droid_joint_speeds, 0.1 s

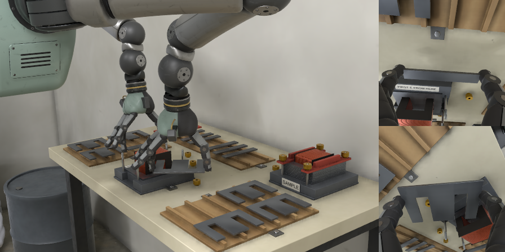R joints 95 45 -117 137 -63 -19 33, 351 -155 75, 7 13 -99, -81 59 1, 113, tips 0 -67 146, 23 102 130, 0 64 147, -23 102 129. L joints 94 39 -117 121 -57 -8 -12, 407 127 52, -1 -17 -98, 100 1 -1, 113, tips 0 67 146, 23 -103 129, 0 -64 147, -23 -102 129. Torso joints 809. Base. Camera -221 -1081 470, 53 81 -27, 83 -55 -3

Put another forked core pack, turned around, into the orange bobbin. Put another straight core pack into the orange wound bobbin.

[-0.09, -0.14, 0.00, -0.29, 0.17, 0.24, -1.68, 0.22, 0.000, 0.000, 0.000, 0.000, 0.000, 0.000, 0.000, 0.000, 0.000, 0.000, 0.000, 0.000, 0.02, 0.03, -0.16, 0.39, 0.08, -0.27, 0.25, 0.22, 0.000, 0.000, 0.000, 0.000, 0.000, 0.000, 0.000, 0.000, 0.000, 0.000, 0.000, 0.000, 0.006, 0.000, 0.000, 0.00]
